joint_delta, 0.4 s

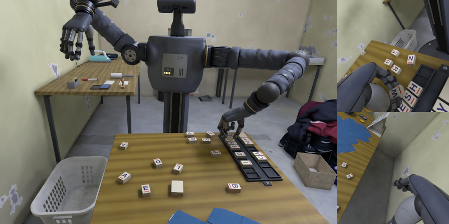R joints -7 132 30 113 111 -60 43, 478 -274 367, 0 0 -100, 100 0 0, 96, tips 15 -12 123, 21 106 124, 4 106 125, -13 107 122, -28 104 102. L joints 100 73 -115 112 124 -63 -78, 391 266 65, 1 0 -100, 23 97 0, 20, tips 16 -28 124, 24 -62 126, 6 -63 125, -10 -42 57, -22 -42 52. Torso joints 648. Base. Camera 1180 111 465, -92 -12 -38, -14 99 3

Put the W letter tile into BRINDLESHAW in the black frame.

L484476517503510408380485t501491498i499505499m500503499r500500500l500500500 B500500500
